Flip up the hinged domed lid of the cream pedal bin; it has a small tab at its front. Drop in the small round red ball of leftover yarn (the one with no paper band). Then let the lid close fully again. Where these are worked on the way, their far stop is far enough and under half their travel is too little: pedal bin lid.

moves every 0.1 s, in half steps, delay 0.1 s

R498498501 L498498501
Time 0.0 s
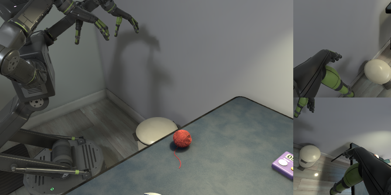C533 R439578486501600500595499532096t515488623i521606624m504606625r487607622l472604602e384565418 L464601570499600500405499468096t515512623i521394624m504394625r487393622l472396602e395578618

R501498502
R513496501503502501500
R535492496507508501500
R561490489512512503500e512494508
R585490480514518503500e516490512
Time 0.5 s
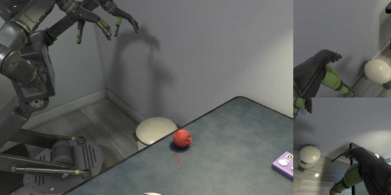C533 R442578485500600502595499530096t515488623i521606624m504606625r487607622l472604602e385565419 L464601570499600500405499468096t515512623i521394624m504394625r487393622l472396602e395578618

R607494466514524503500e522488516
R625500447513530501500e528490520
R638506427512534497500e533492521
R642514405508538492500e534492522
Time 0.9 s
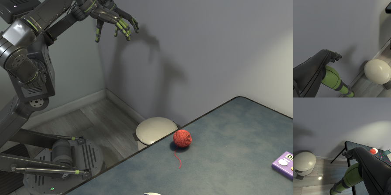C533 R465577478499599513599499514096t515488623i521606624m504606625r487607622l472604602e390562422 L464601570499600500405499468096t515512623i521394624m504394625r487393622l472396602e395578618

R637518384501542488500e536494522
R625522367494542487500e536496522
R607518360490540487500e536496523
R584514358485538485500e533500521
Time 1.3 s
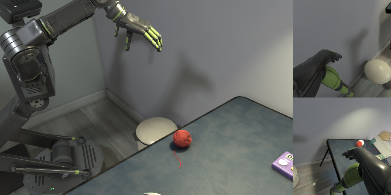C533 R494581454508599514599494485096t515488623i521606624m504606625r487607622l472604602e398561427 L465601570499600500405499468096t515512623i521394624m504394625r487393622l472396602e395578618

R564506367480534485500e530500519
R545498384479528487500e525502517
R529494407481522491500e522502515
R517492434485516491500e515502509
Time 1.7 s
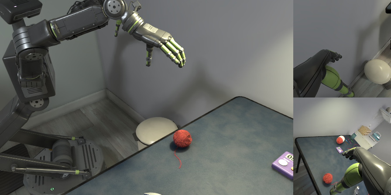C533 R510584425519598498591482463096t515488623i521606624m504606625r487607622l472604602e404561432 L465601570499600500405499468096t515512623i521394624m504394625r487393622l472396602e395578618

R508492464491510495500
R501494487
hold
hold
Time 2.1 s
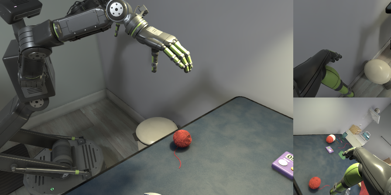C533 R512583415521597490587477457096t515488623i521606624m504606625r487607622l472604602e407561433 L464601570499600500405499468096t515512623i521394624m504394625r487393622l472396602e395578618

hold
hold
R495496502
R493494503
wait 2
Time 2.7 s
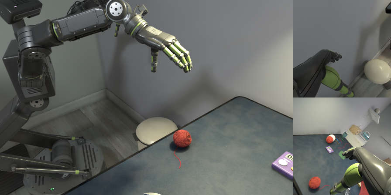C533 R512583415521597490587476457096t515488623i521606624m504606625r487607622l472604602e406561433 L464601570499600500405499468096t515512623i521394624m504394625r487393622l472396602e395578618

hold
L495510498500502496500t500499500i500501500m500501500r500501500l500501500
R500498500499500498500t500501500r500499500l500499500 L492524492500502491500i500501500m500501500r500504500l500502501
R500496500t500505502i500497501m500498500 L487546486503504486500t500487503i500508502m500506500l500502501
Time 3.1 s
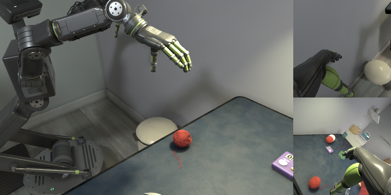C533 R512583415521597490587476457096t515488623i521606624m504606625r487607622l472604602e406561433 L464603570501600500405501468096t515511623i521395624m504394625r488394622l472397603e394578619

R501498497t500502501i500498501m500497500r500498500l500499501 L484566479504508479500t500494501i500506501m500505500r500505500l500502501
R502496495l500498502 L482586473503510472500m500505500r500504500
R502496495t500501500m501500500r500498500l500498501 L479596468504510470500t500495500i500503500m500501500r500506500l500505503e504546524
R502496495i500499500m500499500 L478602466504510470500t500497500i500503500m500505500l500500501e508546514
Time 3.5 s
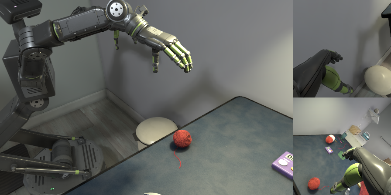C533 R513582414522597489587476457096t515491624i521603625m504604625r488604622l472601604e407561434 L461621564521598503406521475086t515503625i521402626m504400625r488401622l472400604e395588625

R501498493t500502500m499500500r500498500 L477604467503510468500t500492501i500504501m500503500r500505500l500506503e513552505
R502498495t500506501i500499500m500498500 L477604467503512468500t501478500i500512501m500507500r500505500l501506503
R503496497499498498500t500501500i500503499m500499500l499503499 L478604466505512467500t500498499i500503499r500505500
R501496497t500498500i500503499m500498500r500499500 L479604468505510467500t500502499m500505500r500505500l500504502
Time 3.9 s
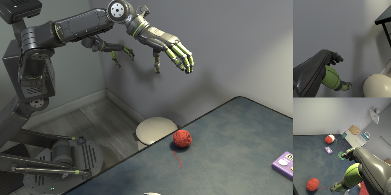C533 R514583412522597489587475458090t515495625i521597627m504603625r488602622l472599605e409562434 L458643556543590504411543484063t516488625i521412626m504407625r488408622l473406608e398601625

Rt500497500 L480604469503510468500t499506499i500500499m500505500r500504500e524574474
L482602469503512468500t500497500i500502500m500501500r500503500l500503501e520578465
L482602469505512467500t500486500i500507501m500502500e513602464
L482604469505512467500t500497500i500503500e495632474
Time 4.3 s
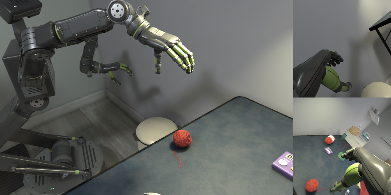C533 R514583412522597489587475458092t515492624i521597627m504601625r488602622l472601604e409563434 L455666549563577502423563492062t515489625i521413626m504410625r488412622l473412609e402620619

L483602470505512467500t500505500i500500499m500502500e477642477
L482594475504510470500i500498500e465630480
L485578480503508472500m500501500e462606482
L489554485502506480500e468572486
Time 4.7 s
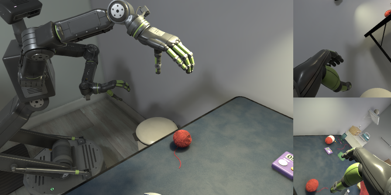C533 R514582412522597489587475458092t515492624i521597627m504601625r488602622l472601604e409562434 L452686543579562499438579500066t515493625i521412626m504412625r488412622l473412610e396647615

L493534490501504488500e478544490
L496514495
L497502499499502498500
hold
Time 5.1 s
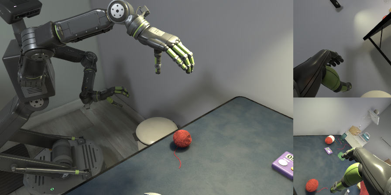C533 R514583412523597489587475458092t515492624i521597627m504601625r488602622l472601604e409562434 L451690542582558498442582501066t515493625i521413626m504412625r488412622l473412610e393653614

hold
hold
hold
L499496503
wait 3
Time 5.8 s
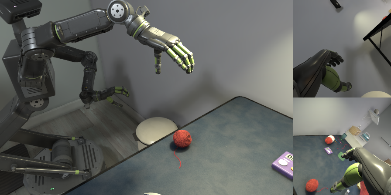C533 R514583412522597489587475458092t515492624i521597627m504601625r488602622l472601604e409562434 L451690542582558498442582501066t515493625i521413626m504412625r488412622l473412610e393652614

R498500501 L498500501
R498508501e503512503 L498508501e501512497
R496520502e503524503 L498520501e502524499
R496530502e503536501 L498530501e502534499
R496538502e502542499 L498538501e499542498
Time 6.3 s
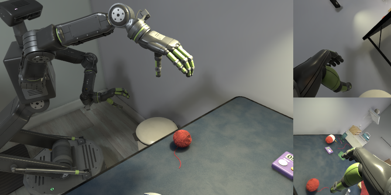C533 R514587412522597489587475458092t515492624i521597627m504601625r488602622l472601604e409567434 L451694542582558498442582501066t515493625i521413626m504412625r488412622l473412610e393657614

R496548502e500548496 L498550501e498550496
R496554502e499550494 L498556501e496552495
R498546501e501548497 L498548501e498548496
R498542501e502546499 L498544501e499546498
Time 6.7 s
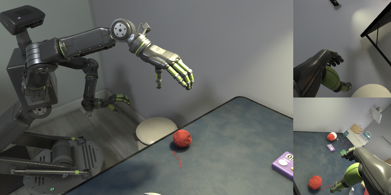C533 R514598412523597489587475458092t515492624i521597627m504601625r488602622l472601604e408577433 L451706542582558498442582502066t515493625i521413626m504412625r488412622l473412610e392667614

R497540503e502546499 L499542503e499544498
R497542503e502546499 L499542503e499544498
R496540502e502546499 L498542501e501544497
R498540501e503546501 L498542501e501544497
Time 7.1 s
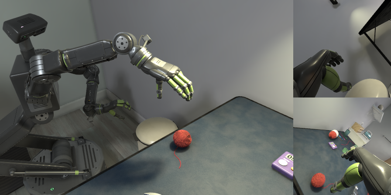C533 R514608412522597489587475458092t515492624i521597627m504601625r488602622l472601604e408586433 L451716542582557498443582501066t515493625i521413626m504412625r488412622l473412610e392677614

R498540501e503546501 L500540500e501544497
R499542503e502546499 L500542500e499546498
R496540502e502544499 L498540501e499544498
R496540502e502544499 L499540503e502542499
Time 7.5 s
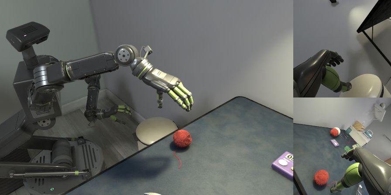C533 R514617412522597489587475458092t515492624i521598627m504601625r488602622l472601604e408596433 L451725542582557498443582501066t515493625i521413626m504412625r488412622l473412610e392687614

R498540501e503546501 L499542503e502544499
R499542503e504546500 L500542500e501546497
R499540503e503546501 L500540500e501544497
R498532501e505544502 L498534501e502540499
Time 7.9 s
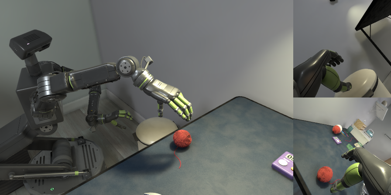C533 R514627412522597489587475458092t515492624i521598627m504601625r488602622l472601604e408605433 L451734542582557498443582501066t515493625i521413626m504412625r488412622l473412610e393696614

R498520501e506536504 L498522501e503530501
R499510503e503520503 L501510502
R499500503e503506501
Re502500499 L498500501
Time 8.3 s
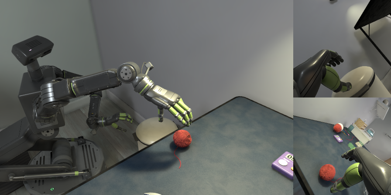C533 R514630412523597489587475458092t515492624i521598627m504601625r488602622l472601604e409610434 L451737542582557498443582501066t515493625i521413626m504412625r488412622l473412610e393700614

hold
hold
R498500501
R501506502 L500508500
R504516505 L503520501e487522495
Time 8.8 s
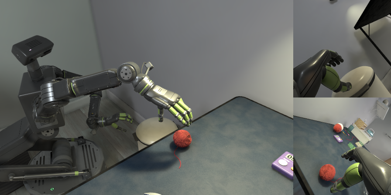C533 R514630412523597489587475458092t515492624i521598627m504601625r488602622l472601604e409610434 L451738542582557498443582501066t515493625i521413626m504412625r488412622l473412610e393700614

R509532505 L507536501e472540495
R513546505t500501500i500502499m500498500r500499500l500499501 L510550502e464552492
R514554503501502502500t500506501i500503499 L512560503
R513558501t500503500i500503499m500497500r500497500l501498501 L516564502
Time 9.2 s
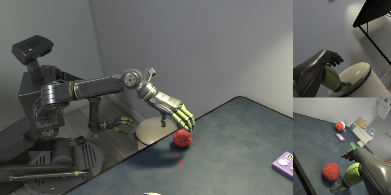C533 R517640412522597489587476458089t515495625i521597627m504600625r488601622l472600605e410612433 L453748542582558498442582501066t515493625i521413626m504412625r488412622l473412610e387709612

R513552499i500502499l500499501 L522556501
R510546498t500501499m500496500r500496500l500498501 L526544504
R508536499i500503498m500497500 L529530507500498500500
R506528499t500507500i501498498m500492500r500492500l500494503 L531516506
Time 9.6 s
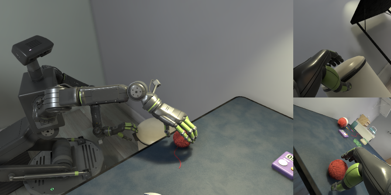C533 R520650412522597490587476457083t515498624i520595627m504596625r488597622l472597606e412615432 L458759543582557498443582501066t515493625i521413626m504412625r488412622l473412610e386713608

R504518498t500513500i501497498m500488500r500488500l501490503 L528504505e511492486
R500510500t500513500i500508498m500488500r500488500l501490502 L524492505i500499500
Rt500511500i500512499m500488500r500488500l500487501 L519476503t500496500i500502500m500502500
Rt500501500i500503500m501500500r499500500l499500500 L512466503t500498500r500502500l499500500
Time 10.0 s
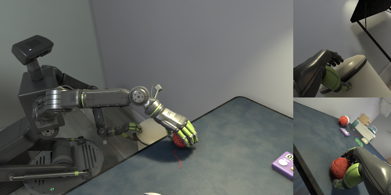C533 R520653412522597489587476457066t515511624i521602625m504582625r488582622l473584609e412616431 L464757544582557498443582501065t515493625i521413626m504413625r488412622l473412610e388711606

Rt500512499i500484501m500499499r500503500 L506448504499500503500t500490500i500505500m500503500
Rt502530494i499476500m500494498l500505500 L506430504498500505500t501480498i500509499m500505499r500505500l500503500e516466532
Rt503543487i499473498m500488498 L509416507497500508500t502466494i500516499m500509499l500502499e522454534
Rt503537488m500485497 L517404510497500508500t502468492i500515498m500508498l500501499e522448534
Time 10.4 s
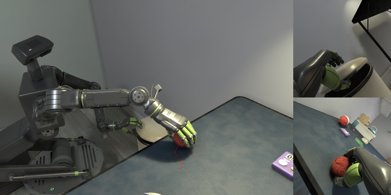C533 R520653412522597489587476457051t516520624i521587626m504585625r488585622l472588609e412616431 L465744544580561498439580500038t516475623i521424625m504419625r488417622l473418611e391704613

Rt503539486i500476497m501478496r500494500l500493500 L525398513497500508500t499512501i500497500m500502501r500504500l500503499e522442534
R498498501i500475496m501476495r500493500l500492500 L532396514495500509500i500494501m500502501r500506500l499502499e522438530
Rt502537486i500475496r500493500l500493500 L542400517496500511500t498525503i500495501m500501501e522436525
Rt501536486i500478496r500496500 L549404522498500510500t499506500i500503500m500504500r500505500l499497498e520434522
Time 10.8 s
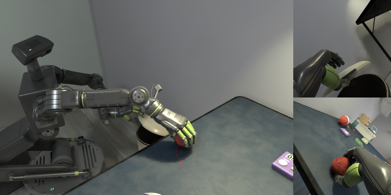C533 R520653412522597489587476457043t517523623i520582626m504580625r488578622l472580609e412616431 L473724547575566496434575498048t516487624i521424625m504424625r488422622l473421610e395691619

Rt500530490i500484498m500486497 L558412527497500508500t499491500i500503500m499500500r500506500l500505499e517436519
Rt499521494i500490499m500489498 L567418529495500509500t501476497i500508499m500502499e516436512
R499490503t498511498i501495500m500491499 L575428533496500511500t502464491i500513497m500505498e517440504
R497482503t498504499i501498500m500493499 L582436534498500510500t503466489i500514496m500507498e516444497
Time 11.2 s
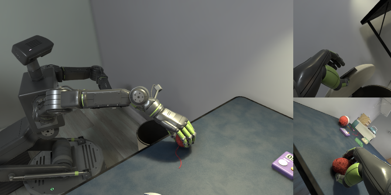C533 R520653412522597489587476457039t516525623i520580626m505579625r488576622l472578610e412616431 L487707553570571494429570496023t516468622i521433624m504427624r488428622l473426609e399678622

R494470507t498501500i501500500m500494499 L587446534497500508500t502481493i500508498e517450488
R493456509t499499500i501503500m500496499 L590452535495500509500t498522507i500491503m500500502r500501500l500501500e519456479
R493442518t499499500i500504500 L592462536495500509500t497529508i500491503e519464470
R491440530t500504500i500498500m500492499r500496500l500496500 L593474538498500510500t497532507e525466457
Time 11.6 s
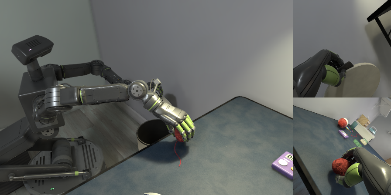C533 R520646413522597489587476457044t514521624i521582626m504578625r488576622l472578610e412614432 L504697559566575492425566494012t517458619i521433625m504430624r488429622l473426609e402670620

R494446537t500510499i499494500m500491499 L593496538498500510500t496530505i500499500e524476446
R495456539t501519496i500490499m500490498 L589508538498500510500t495530503e524482435
R498470536t501518496i500493499m500491498 L574518535498498510500t495530503e525492428
R500484526t500512498i500497500m500493499e500492509 L559524529499498507500t494531503e520510430
